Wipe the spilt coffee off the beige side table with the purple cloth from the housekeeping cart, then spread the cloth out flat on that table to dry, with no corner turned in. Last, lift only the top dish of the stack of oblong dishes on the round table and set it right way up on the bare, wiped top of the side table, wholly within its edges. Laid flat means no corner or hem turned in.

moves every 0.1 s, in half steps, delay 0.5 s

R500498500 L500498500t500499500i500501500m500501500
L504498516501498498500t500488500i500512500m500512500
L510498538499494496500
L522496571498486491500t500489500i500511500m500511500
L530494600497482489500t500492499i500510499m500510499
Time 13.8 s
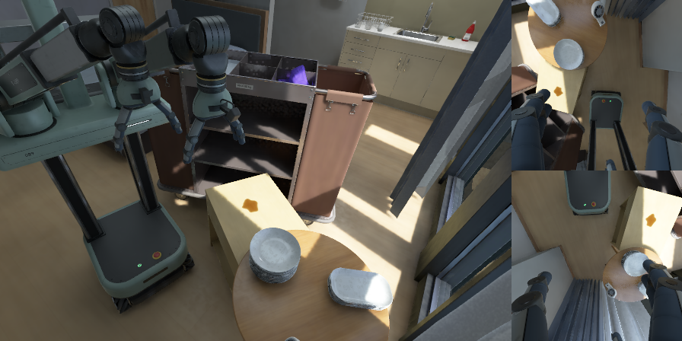C541 R441593385500600500576500565126t500425646i512574647m488574647e420542394 L483593376500600500424500435126t500575645i512426647m488426647e468541394

L536492622498478487500t500494500i500511500m500511500
L539492632498476487500t500494500i500511500m500511500
L541494634498474485500t500494500i500512500m500512500
R498498499 L541494634498474485500t500493500i500512500m500512500
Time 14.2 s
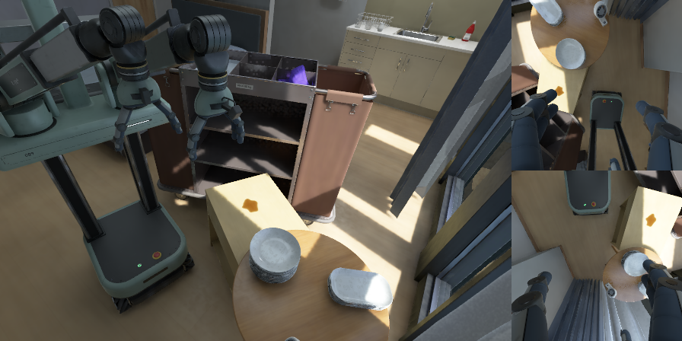C541 R441593385500600500576500565126t500425646i512574647m488574647e420542394 L485593381502600500426501432108t500564646i512438647m488438647e468541399

L540494636499476483500t500492500i500512500m500512500
L540494636499476483500t500492500i500510500m500510500
L541494634499474483500t500491500i500505500m500505500
L541494634498474485500t500491500i500504500m500504500
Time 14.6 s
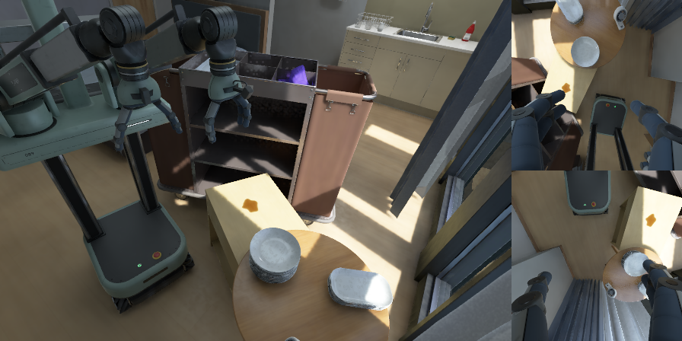C541 R441593385500600500576500565126t500425646i512574647m488574647e420542394 L492592403510599498437505423089t500556646i512450647m488450647e468541419

L541494634498474485500t500491500
L541494634498476485500t500501500i500503500m500503500
L541496634498476485500t500493499i500508499m500508499
L541496634498474485500t500499500i500501500m500501500
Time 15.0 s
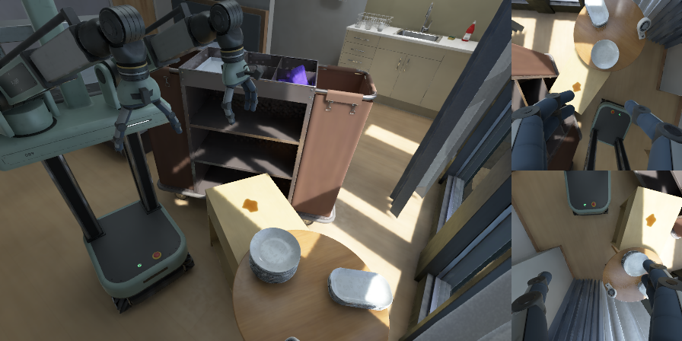C541 R441593385500600500576500565126t500425646i512574647m488574647e420542394 L499591426520598499449509414068t500547646i512462647m488462647e468542439

L541496634498474485500t500487498i500507499m500507499
L539496634499474483500t500499500i500496500m500496500
L539496634499476483500
L539498632499476483500
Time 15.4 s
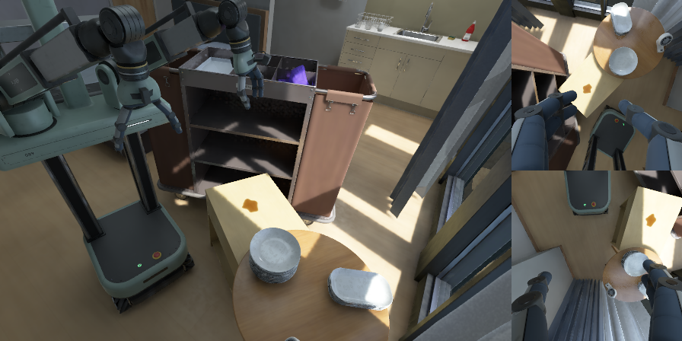C541 R441593385500600500576500565126t500425646i512574647m488574647e420542394 L506591446527596500462511408060t500542646i512464647m488464647e469543453

L541498632498476485500
L541500632498474485500
L541500634498474485500
L541500634498474485500
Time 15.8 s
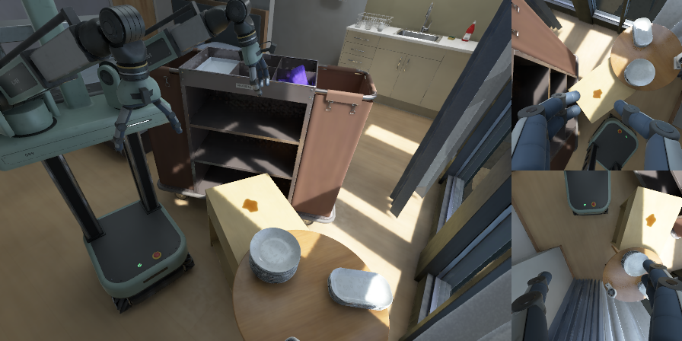C541 R441593385500600500576500565126t500425646i512574647m488574647e420542394 L514590472536593504479512403052t500535645i512466646m488466646e470545475

L541500634499474483500
L541500632499474483500
L541502632499474483500
L541502632498476485500
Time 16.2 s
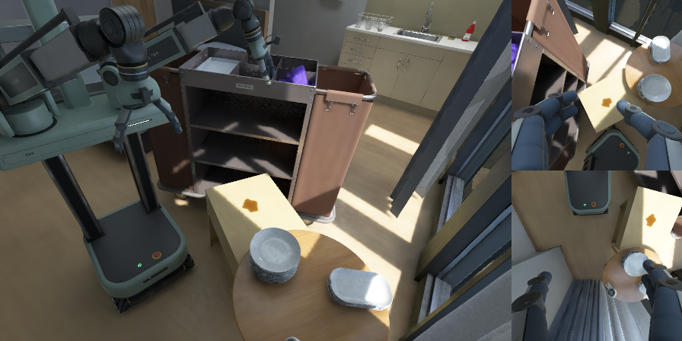C541 R441593385500600500576500565126t500425646i512574647m488574647e420542394 L521590495544590508495512401056t500537645i512464646m488464646e472547491

L541502632498476485500
L541502632499474483500
L541502632499474483500
L539502632499474483500
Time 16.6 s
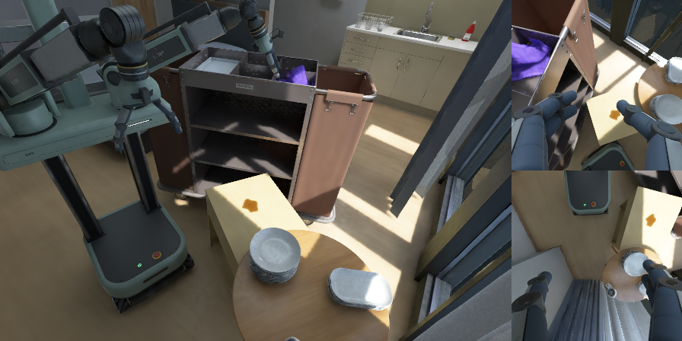C541 R441593385500600500576500565126t500425646i512574647m488574647e420542394 L529591519550585514511510401056t500537645i512464646m488464646e476549507

L539500632498474485500
L540502630498476485500
L536502616498478485500
L531500596499482487500
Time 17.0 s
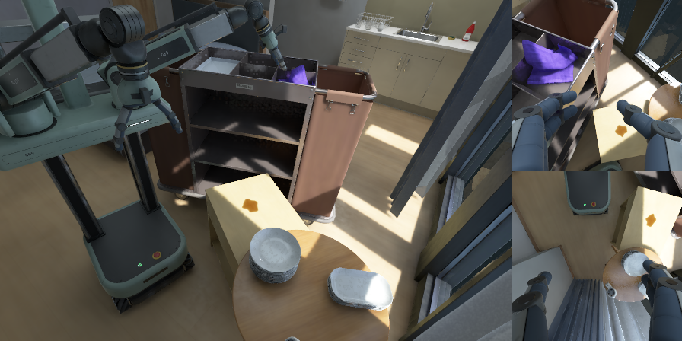C541 R441593385500600500576500565126t500425646i512574647m488574647e420542394 L536591542555581520526506404056t500537645i512464646m488464646e480551523

L519500564498486491500
L509498534
hold
hold
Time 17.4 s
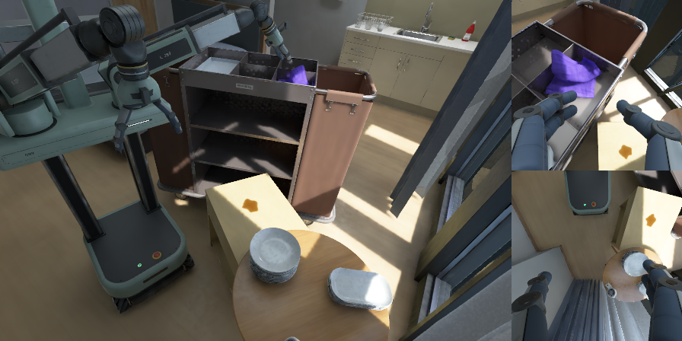C541 R441593385500600500576500565126t500425646i512574647m488574647e420542394 L543592564559576527540502408056t500537645i512464646m488464646e486553539

L499496498
hold
hold
hold
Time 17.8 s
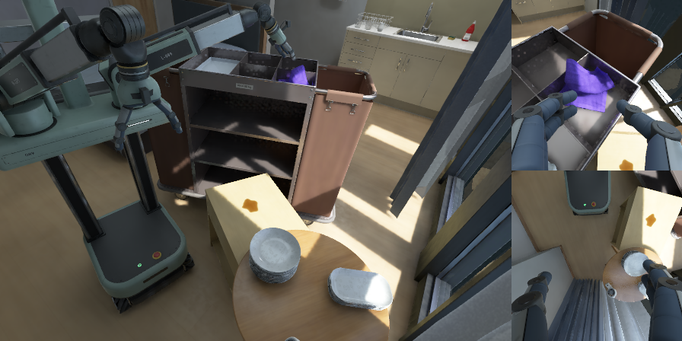C541 R441593385500600500576500565126t500425646i512574647m488574647e420542394 L546592573560575530545499411056t500537645i512464646m488464646e488554545

L499496496
L497494495
hold
hold
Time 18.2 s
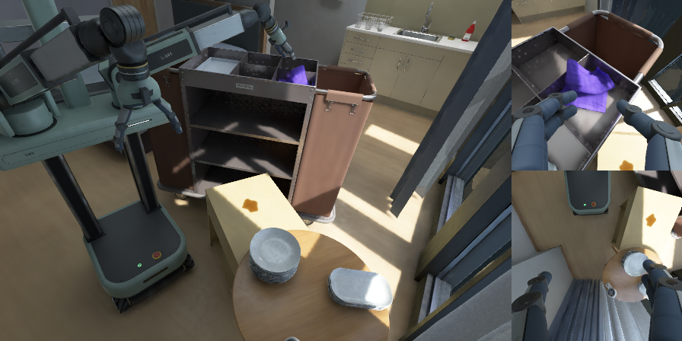C541 R441593385500600500576500565126t500425646i512574647m488574647e420542394 L546592573560574530545500411056t500537645i512464646m488464646e488554545

hold
L510512507501500502500
L522528517503500503500
L539552530507498506500
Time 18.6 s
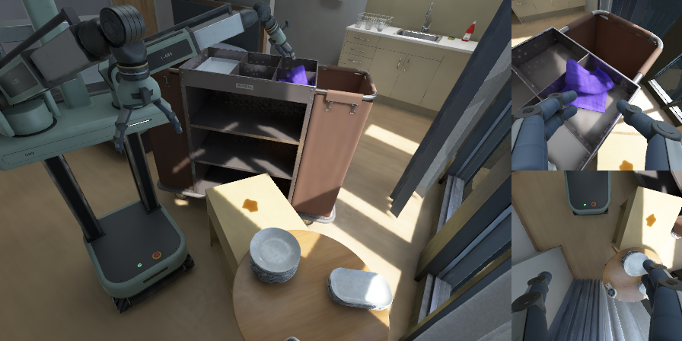C541 R441593385500600500576500565126t500425646i512574647m488574647e420542394 L546592573560574530545500411056t500537645i512464646m488464646e488554544

L551568539508496509500
L560578546507496510500
L564584547507496510500
L558584544508496509500
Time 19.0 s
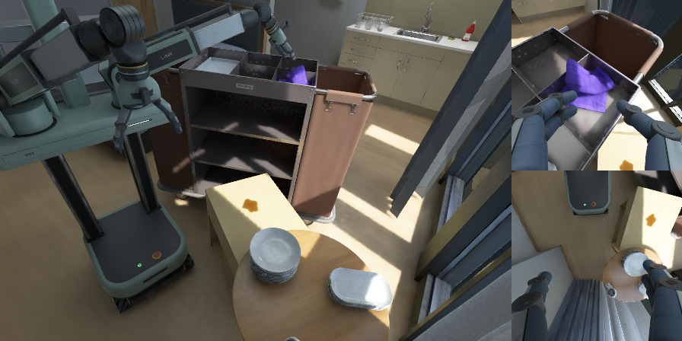C541 R441593385500600500576500565126t500425646i512574647m488574647e420542394 L547594574559575530545500411056t500537645i512464646m488464646e490555545

L550582537507496506500
L534574526505498504500
L520564516
L510556507
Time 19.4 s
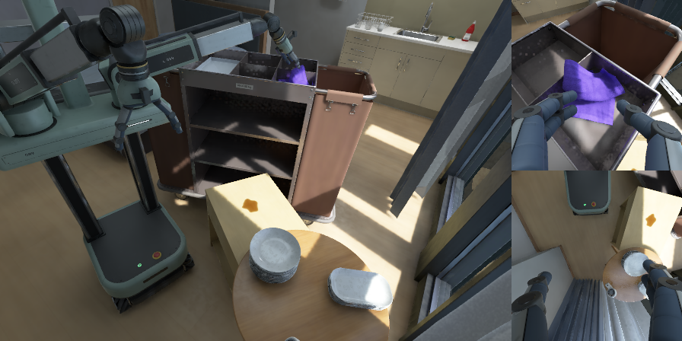C541 R441593385500600500576500565126t500425646i512574647m488574647e420542394 L557607581554577535547507412056t500537645i512464646m488464646e501565550

L505550504
L504544501500500500500
L502538501
L500524500
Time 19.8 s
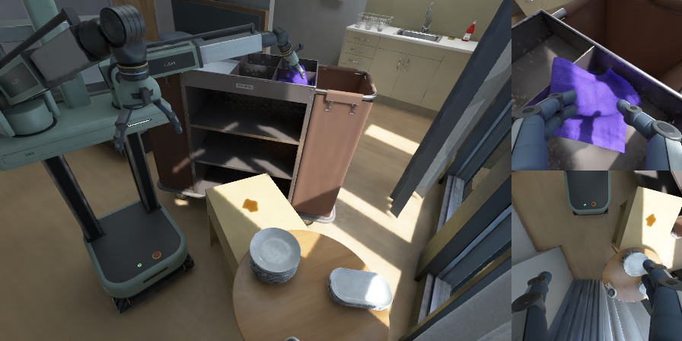C541 R441593385500600500576500565126t500425646i512574647m488574647e420542394 L564620587551577538548511413056t500537645i512464646m488464646e510576554

hold
hold
hold
hold
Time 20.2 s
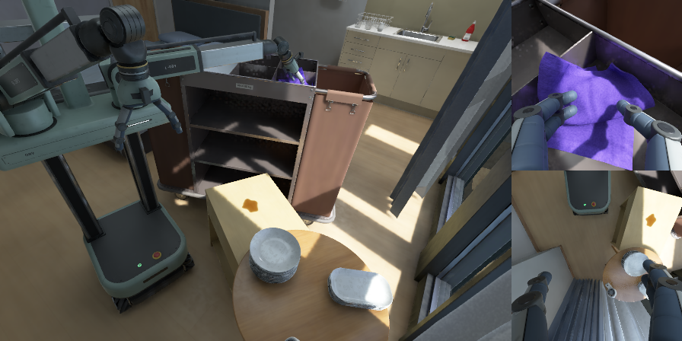C541 R441593385500600500576500565126t500425646i512574647m488574647e420542394 L565629588551577538548511413056t500537645i512464646m488464646e511583554

hold
hold
L501498498m500500501
L500500500
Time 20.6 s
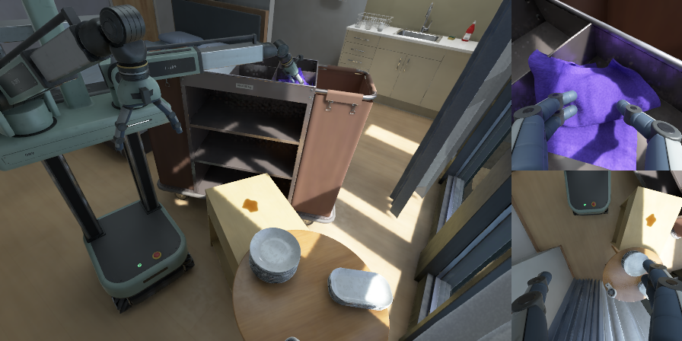C541 R441593385500600500576500565126t500425646i512574647m488574647e420542394 L565630588551577538548511413056t500537645i512464646m488464646e511585554

L502502501
L502504501
L502504501
L502502501
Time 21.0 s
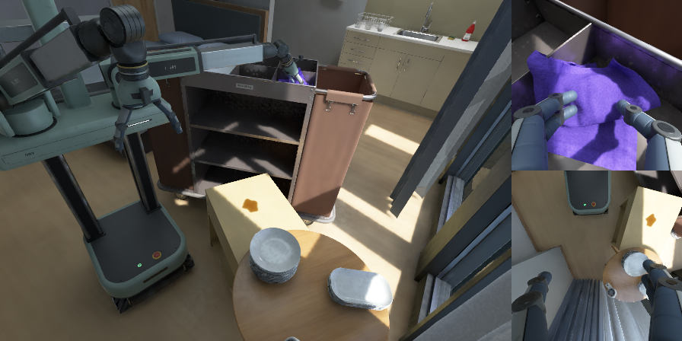C541 R441593385500600500576500565126t500425646i512574647m488574647e420542394 L565631588551577538548511413056t500537645i512464646m488464646e511585554

L502500501
hold
L500500500
Lm500499500
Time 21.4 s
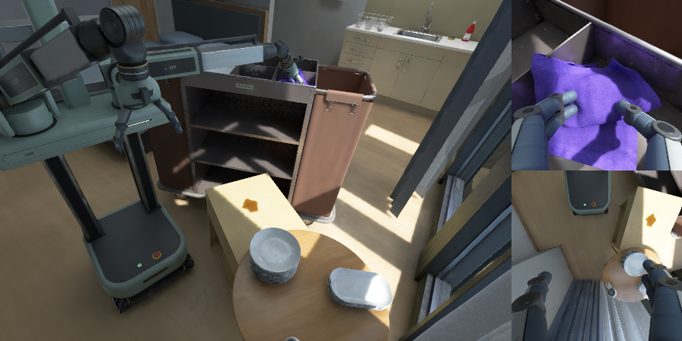C541 R441593385500600500576500565126t500425646i512574647m488574647e420542394 L566631588551577538548511413056t500537645i512464646m488464647e512585555

hold
hold
hold
hold
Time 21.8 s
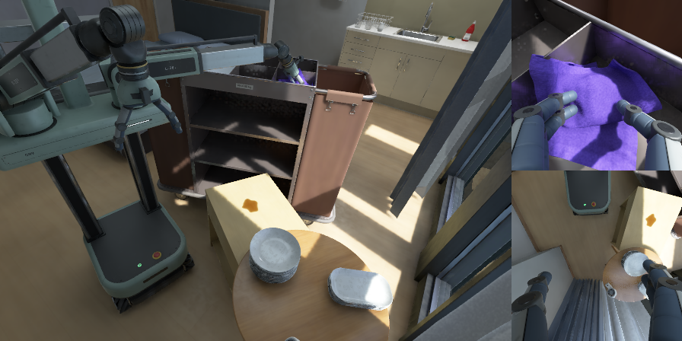C541 R441593385500600500576500565126t500425646i512574647m488574647e420542394 L566632588551577538548511413056t500537645i512464646m488464647e512586555

L500500500
hold
hold
L500500500
